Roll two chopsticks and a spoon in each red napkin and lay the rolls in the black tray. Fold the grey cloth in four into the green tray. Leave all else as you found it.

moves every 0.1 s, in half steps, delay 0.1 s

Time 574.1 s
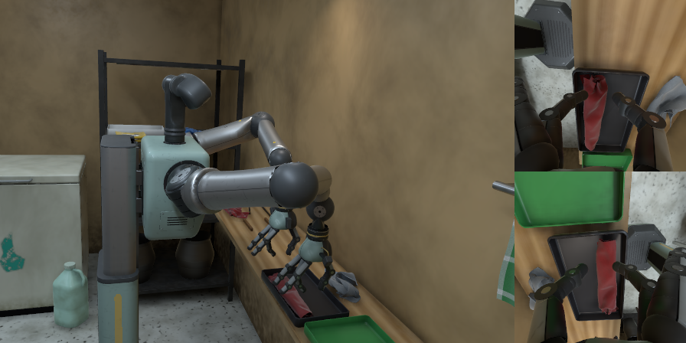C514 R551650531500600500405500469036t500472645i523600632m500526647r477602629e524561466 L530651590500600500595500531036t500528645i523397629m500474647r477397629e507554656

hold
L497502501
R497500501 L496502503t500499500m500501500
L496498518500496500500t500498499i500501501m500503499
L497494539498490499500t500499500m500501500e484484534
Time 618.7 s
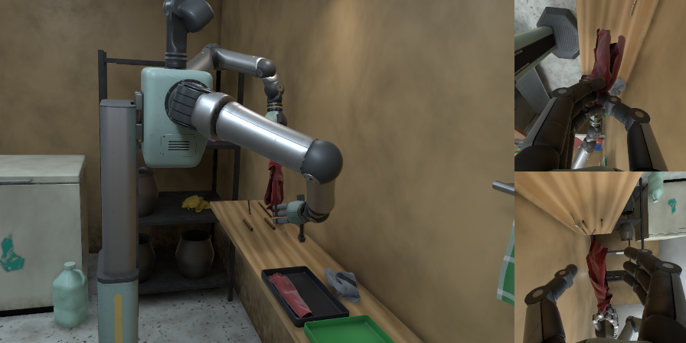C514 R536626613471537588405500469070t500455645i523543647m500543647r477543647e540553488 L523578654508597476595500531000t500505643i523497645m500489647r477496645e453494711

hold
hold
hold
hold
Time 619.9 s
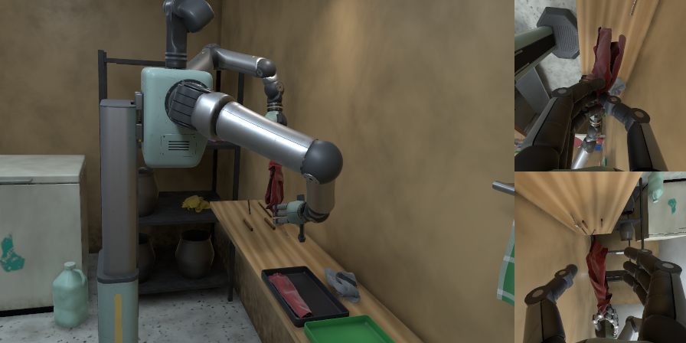C514 R536626613471537588405500469070t500455645i523543647m500543647r477543647e540553488 L523578654508597476595500531000t500505643i523497645m500489647r477496645e453494711

hold
hold
hold
hold
hold
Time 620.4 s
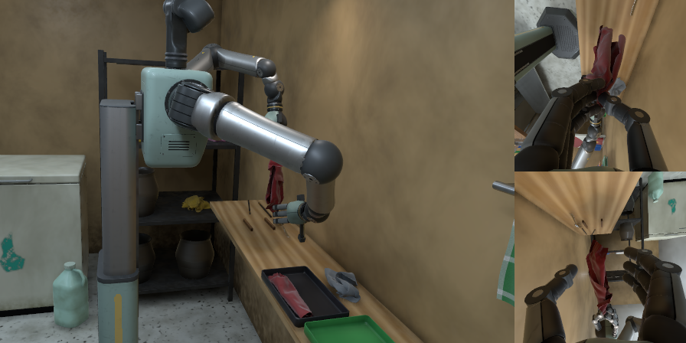C514 R536626613471537588405500469070t500455645i523543647m500543647r477543647e540553488 L523578654508597476595500531000t500505643i523497645m500489647r477496645e453494711

hold
hold
hold
hold
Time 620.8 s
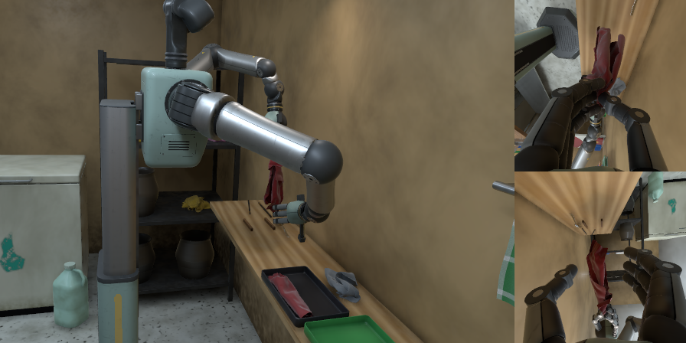C514 R536626613471537588405500469070t500455645i523543647m500543647r477543647e540553488 L523578654508597476595500531000t500505643i523497645m500489647r477496645e453494711

hold
hold
Rt500502500i500499500m500499500r500499500 L498500499499494502500
R497502501t500505499i500497500m500497500r500497500 L498500499498486504500
R498502504t500500499i500499500m500499500r500499500 L498502499500482504500
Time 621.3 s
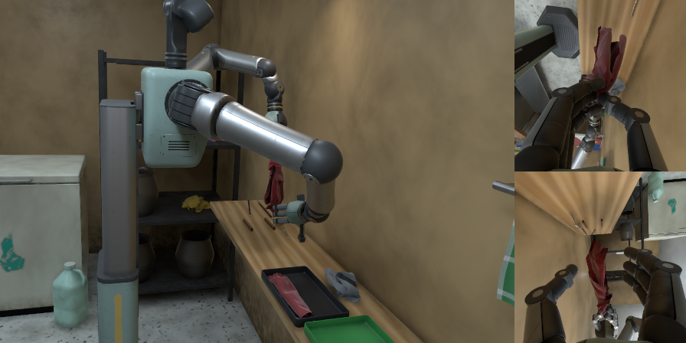C514 R536626613471537588405500469067t500457645i523542647m500542647r477542647e540553488 L523578654508597475594501535000t500505643i523497645m500489647r477496645e454494711

R498502504t500504500i500497500m500497500r500497500 L498502499500480504500
R496502503t500500501i500499500m500499500r500499500 L496500498499478506500
R496504503t500501500i500498500m500498500r500498500 L496500498499476506500
R496502505m500499500 L498502499499476506500e503496499
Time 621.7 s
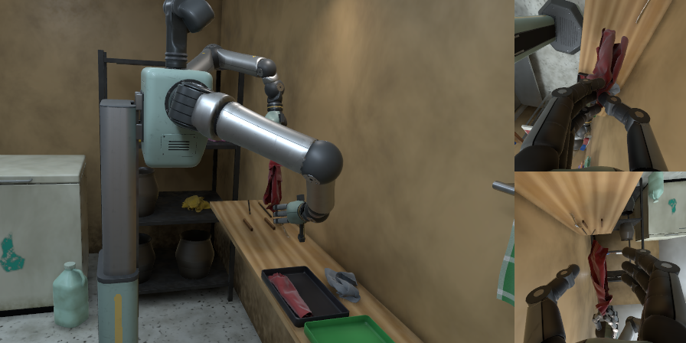C514 R536627614471537588405500469064t500459645i523540647m500540647r477540647e540553489 L523578654508597476586505550000t500505643i523497645m500489647r477496645e454495711

R497502505t500501500m500498500r500498500 L498502499497474505500
R497504505502500501500t500503500i500499500 L498502499497472505500
R496504505t500507500i500497500m500497500r500497500 L496502498498472508500
R496502503t500501500i500499500m500499500r500499500 L498500499498470508500
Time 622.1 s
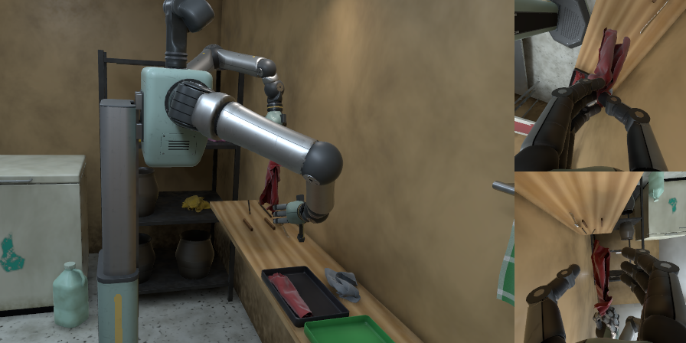C514 R536627615471537588405500469059t500461645i523539647m500538647r477539647e540554490 L523578654508597477574510567000t500505643i523497645m500489647r477496645e454495711

R498502504t500504500i500497500m500497500r500497500 L498500499498468508500
R497504505t500499500i500499500m500499500r500499500 L498502499498468508500e502494496
R497504505t500500499i500498500m500498500r500498500 L498502499498468508500
R497502505t500499500m500499500 L498500499498466508500
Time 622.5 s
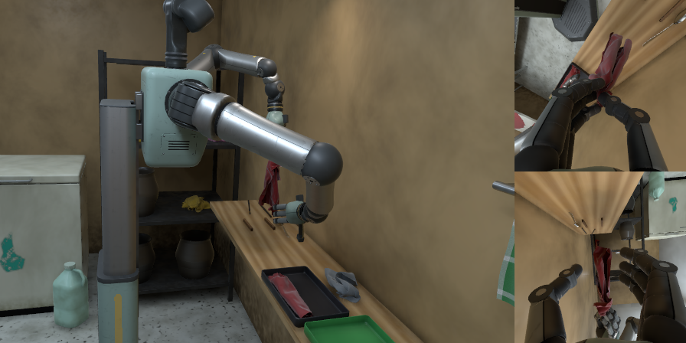C514 R536627616471536588405500469056t500463645i523537647m500537647r477537647e541555491 L523578654507597477557515581000t500505643i523497645m500489647r477496645e455495711

R497502505503500499500t500501500i500498500m500498500r500498500 L496500498498468508500
R496502505t500503500 L496500498498468508500
R496502505t500507499i500497499m500497499r500497499 L498502499498466508500
R497502507t500501500i500499500m500499500r500499500 L498502499498466508500
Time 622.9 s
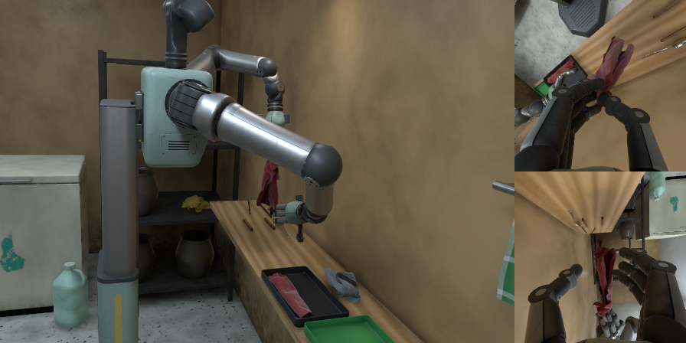C514 R535627618471536589405500469054t500464645i523536647m500535647r477535647e541556492 L523578654507597478533519592000t500505643i523497645m500489647r477496645e455495711

R497504505t500500501i500499500m500499500r500499500 L498500499498468508500
R497504505t500499500i500499500r500499500 L498500499499468506500
R497502505m500498500 L496502498499466506500
R496502505502500501500t500503500m500499500 L496502498498468508500e504496497
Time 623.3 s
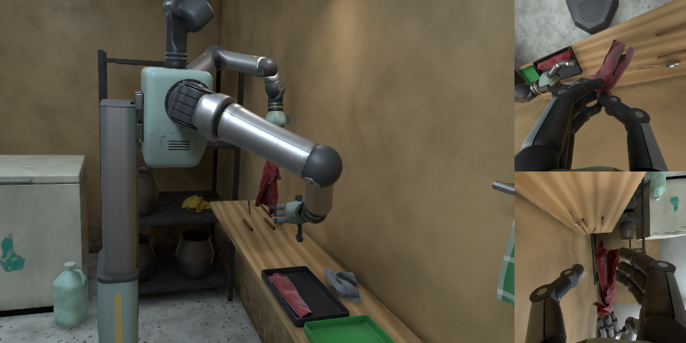C514 R535628619471536589405500469051t500465645i523534646m500534646r477534646e541556493 L523578654507598479508520598000t500505643i523497645m500489647r477496645e456496711

R496502505t500506499i500498500m500498500r500498500 L498500499498470508500
R497502505t500501500 L499500497499470506500
R497502505t500502500i500498500m500498500r500498500 L499502497499470506500
R497504505t500499500i500499500m500499500r500499500 L498500499499472506500
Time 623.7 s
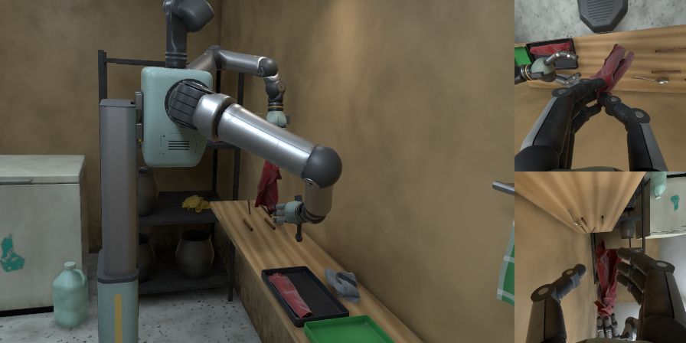C514 R535628620471535589405500469046t500468644i523533646m500532647r477532646e541557494 L523578654506598480483521596000t500505643i523497645m500489647r477496645e457496710

R498504504t500501500 L496500498497474505500
R498502504t500505500i500498500m500498500r500498500 L496502498497474505500
R496500503t500501500i500497500m500497500r500497500 L498502499499476506500
R496502503t500502500i500499500m500498500r500499500 L498502499500478504500
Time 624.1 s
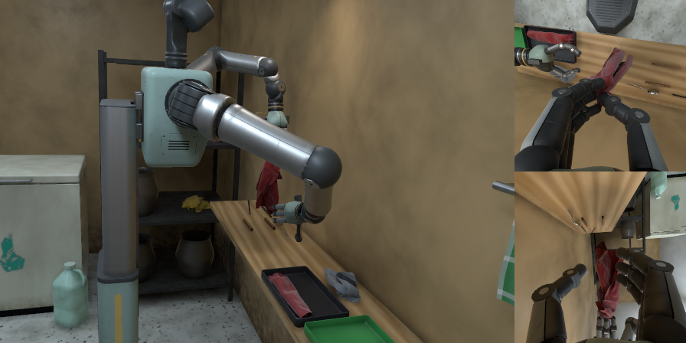C514 R535628622471535589405500469042t500471645i523531646m500530647r477530646e541558495 L523578654506598480461521590000t500505643i523497645m500489647r477496645e457497710

R496502503502500501500t500505499i500497500m500497500r500497500 L496502498500480504500e499494497
R498502504t500500501m500498500r500498500 L496500498498482504500
Rt500502500i500498500 L498500499499484502500
Rt500498500 L498500499499490502500
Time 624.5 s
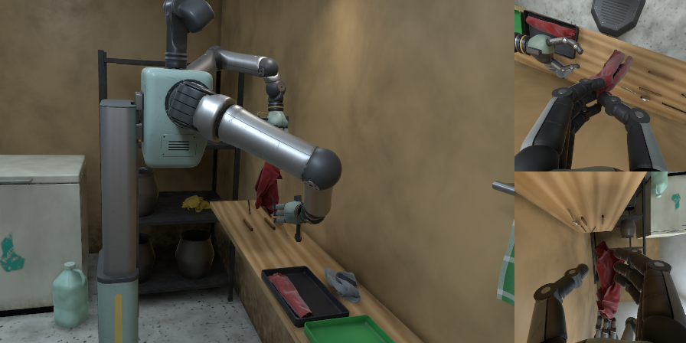C514 R535629623471534589405500469038t500472645i523528646m500528647r477528646e541559496 L523578654506598480448520583000t500505643i523497645m500489647r477496645e457496710

Rt500498500
hold
hold
hold
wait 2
